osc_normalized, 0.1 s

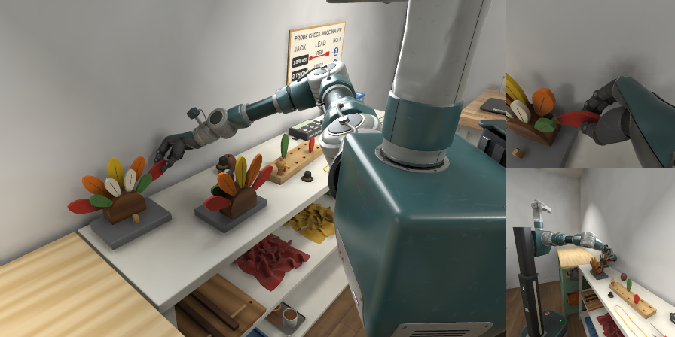R 492 -570 118, 51 47 -72, 72 -69 7, 3, tips 15 37 124, 24 56 125, 7 54 126, -10 43 56, -22 42 51. Base. Camera 244 363 619, -2 -88 -48, -100 2 0

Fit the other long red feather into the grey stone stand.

[0.015, 0.011, -0.007, -0.025, -0.011, 0.000, 1.00, 0.000, 0.000, 0.000, 0.000, 0.000, 0.000, 0.000, 0.000, 0.000, 0.000, 0.000, 0.000, 0.000, 0.000, 0.000, 0.000, 0.000, 0.000]
